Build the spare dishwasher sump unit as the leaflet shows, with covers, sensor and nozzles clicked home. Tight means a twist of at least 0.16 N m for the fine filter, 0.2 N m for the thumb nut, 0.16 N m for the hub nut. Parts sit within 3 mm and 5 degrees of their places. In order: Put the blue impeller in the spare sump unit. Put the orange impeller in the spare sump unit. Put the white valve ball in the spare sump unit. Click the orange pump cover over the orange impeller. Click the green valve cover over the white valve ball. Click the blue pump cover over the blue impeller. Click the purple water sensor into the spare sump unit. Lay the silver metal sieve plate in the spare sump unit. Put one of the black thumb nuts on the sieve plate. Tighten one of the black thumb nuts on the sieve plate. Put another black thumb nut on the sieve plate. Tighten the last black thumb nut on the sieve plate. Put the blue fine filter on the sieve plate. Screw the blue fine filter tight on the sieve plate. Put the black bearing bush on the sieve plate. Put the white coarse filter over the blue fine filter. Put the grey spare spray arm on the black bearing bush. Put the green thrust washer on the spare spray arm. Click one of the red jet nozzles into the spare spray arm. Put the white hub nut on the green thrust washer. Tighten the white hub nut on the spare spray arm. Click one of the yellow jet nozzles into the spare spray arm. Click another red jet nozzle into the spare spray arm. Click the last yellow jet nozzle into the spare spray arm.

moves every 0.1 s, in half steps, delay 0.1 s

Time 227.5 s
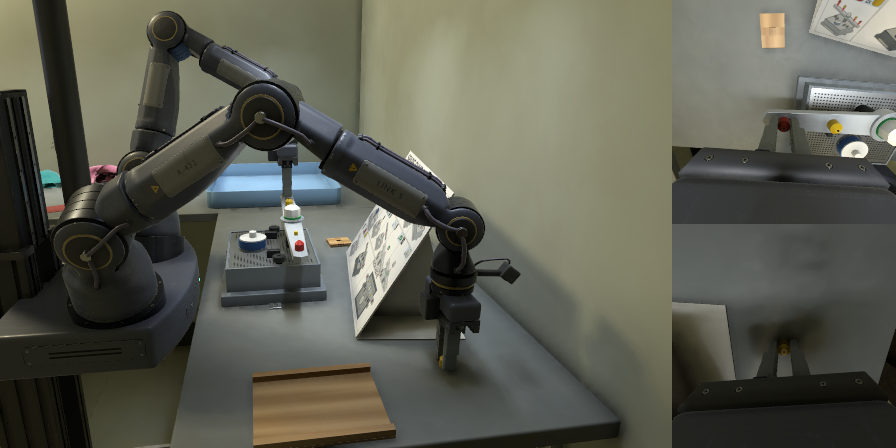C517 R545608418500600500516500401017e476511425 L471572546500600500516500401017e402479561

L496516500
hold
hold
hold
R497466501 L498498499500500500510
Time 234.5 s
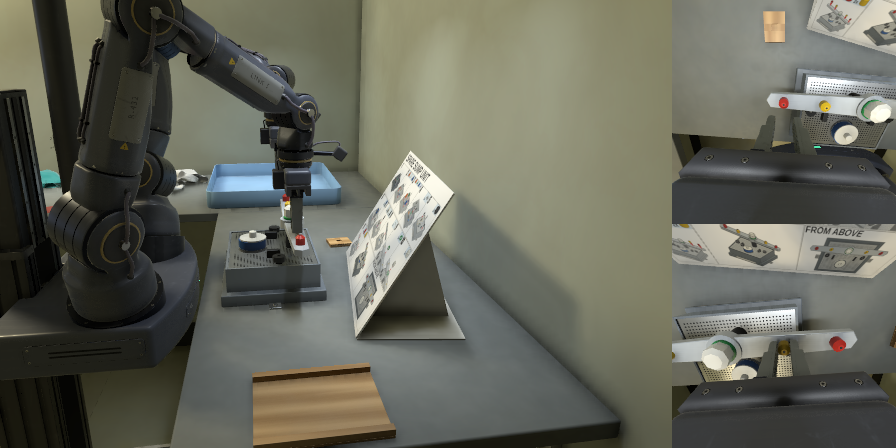C517 R481574483500600500517500401017e431476436 L467561545500600500517500401025e394478561

hold
hold
R498502499
hold
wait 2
R498498499500500500510 L519480503
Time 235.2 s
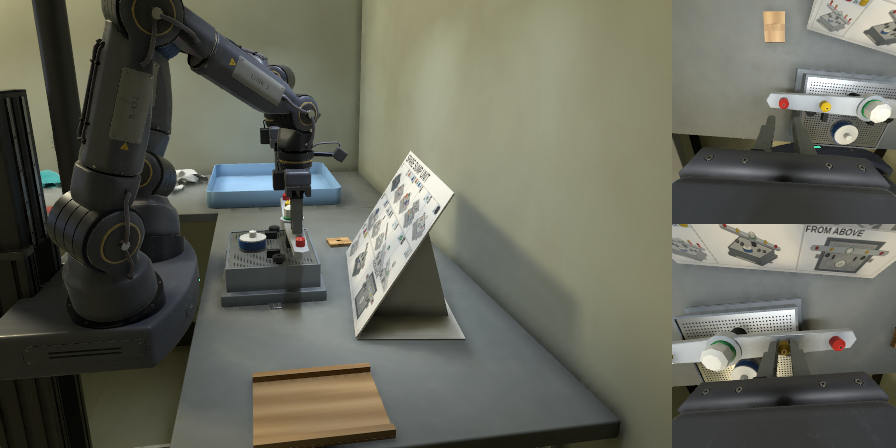C517 R481574483500600500517500401017e431477436 L467561545500600500517500401025e394478561

R498498499500500500508 L539462506
L546462506
L537472505
L519484503
R497494498 L504494500
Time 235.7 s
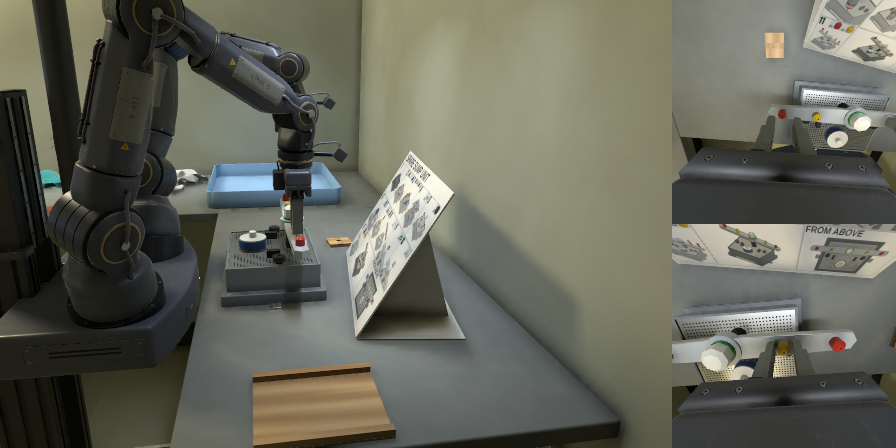C517 R481574483500600500517500401025e431477436 L476554546500600500517500401025e401478560

R500472496
R505446492
R518424483
R526416474500500500515
R526430474
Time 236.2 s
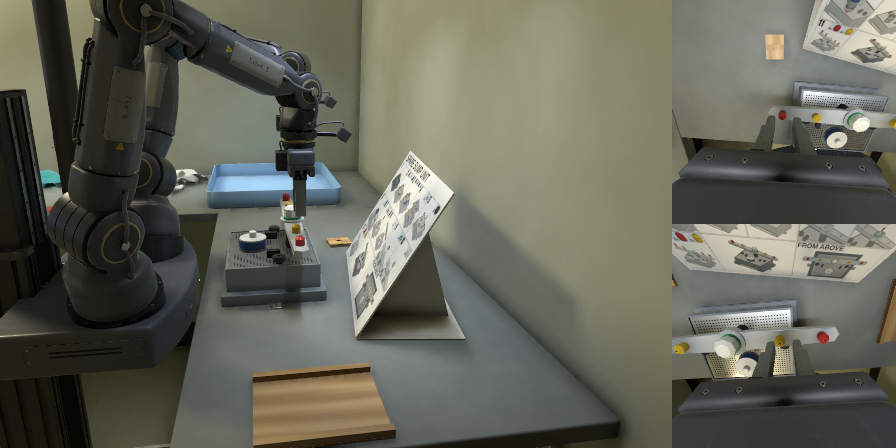C517 R486558479500600500517500402025e428476431 L476554546500600500517500401025e401478560

R517456480
R509480489
R502494497
hold
hold
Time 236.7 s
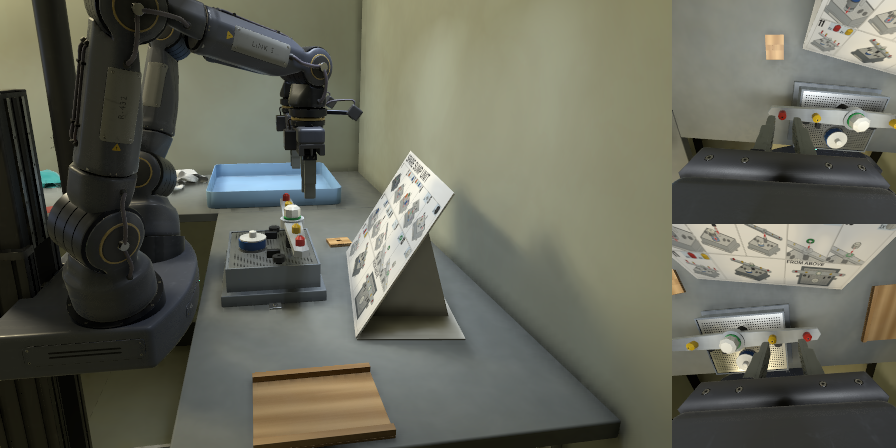C517 R488554477500600500517500401040e428476430 L476554546500600500517500401025e401478560

hold
R497498498
hold
hold
hold
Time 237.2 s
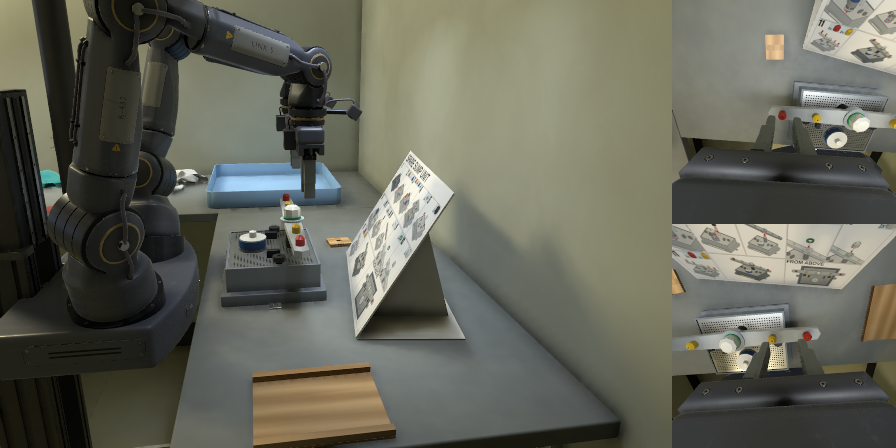C517 R487554477500600500517500401040e428476430 L476554546500600500517500401025e401478560

hold
hold
hold
hold
hold
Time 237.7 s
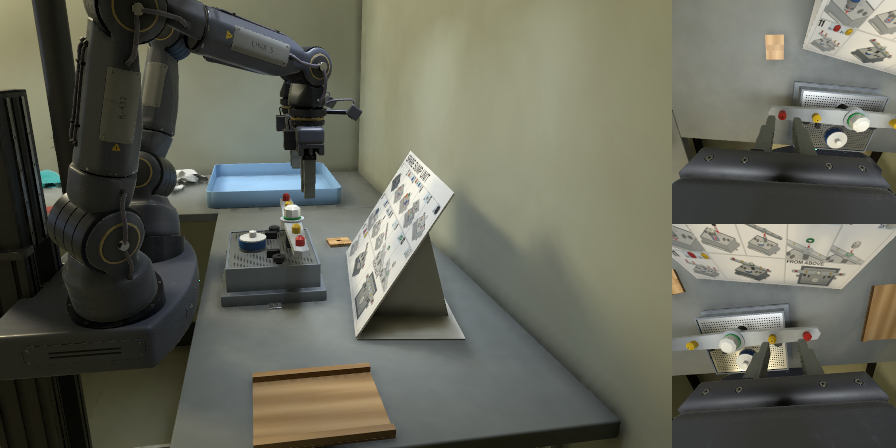C517 R487554477500600500517500401040e428476430 L476554546500600500517500401025e401478560

done
